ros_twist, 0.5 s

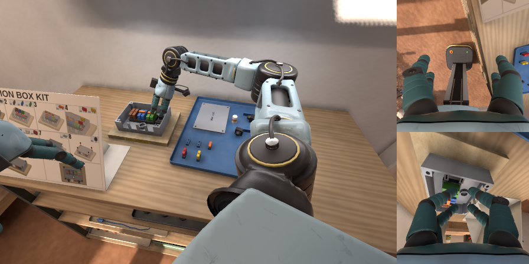R 518 -464 114, 34 24 -91, -60 80 -1, 18, tips 18 -17 131, 19 17 131, -19 17 131, -19 -17 131. L 408 -53 266, 0 0 -100, 0 -100 0, 112, tips 19 66 131, 19 -66 131, -19 -66 131, -19 66 131. Base. Head -59 45. Camera 96 -72 543, 36 -60 -71, -86 -51 0

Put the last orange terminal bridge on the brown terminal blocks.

right_twist: {linear: {x: -0.249, y: -0.002, z: -0.002}, angular: {x: 0.05, y: 0.04, z: 1.23}}
right_gripper: {position: 0.018}
right_thumb: {thumb_x: 0.000, thumb_y: 0.000, thumb_z: 0.000}
right_index: {index_x: 0.000, index_y: 0.000, index_z: 0.000}
right_middle: {middle_x: 0.000, middle_y: 0.000, middle_z: 0.000}
right_ring: {ring_x: 0.000, ring_y: 0.000, ring_z: 0.000}
left_twist: {linear: {x: -0.001, y: 0.000, z: 0.000}, angular: {x: 0.00, y: 0.00, z: 0.00}}
left_gripper: {position: 0.112}
left_thumb: {thumb_x: 0.000, thumb_y: 0.000, thumb_z: 0.000}
left_index: {index_x: 0.000, index_y: 0.000, index_z: 0.000}
left_middle: {middle_x: 0.000, middle_y: 0.000, middle_z: 0.000}
left_ring: {ring_x: 0.000, ring_y: 0.000, ring_z: 0.000}
cmd_vel: {linear: {x: 0.000, y: 0.000}, angular: {z: 0.000}}
head: {pan: 0.00, tilt: 0.00}
